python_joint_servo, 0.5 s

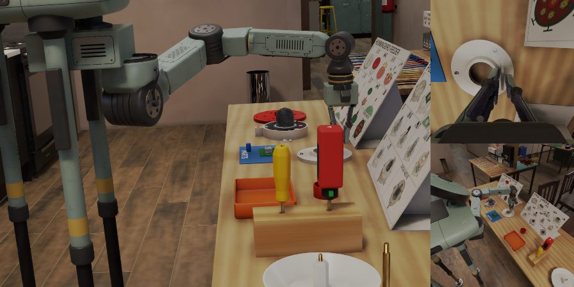R joints -68 105 94 89 75 86 70, 739 222 854, 0 1 -100, 100 0 0, 13. Torso joints 603. Base. Camera 490 -1420 1291, -5 96 -26, 100 4 -6
arm.servo_j([-1.189, 1.839, 1.643, 1.552, 1.310, 1.505, 1.221])
arm.gripper.move(0.013)
torso.move(0.603)
base.move(0.000, 0.000, 0.000)

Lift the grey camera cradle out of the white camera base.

arm.servo_j([-1.222, 1.877, 1.616, 1.532, 1.271, 1.539, 1.163])
arm.gripper.move(0.053)
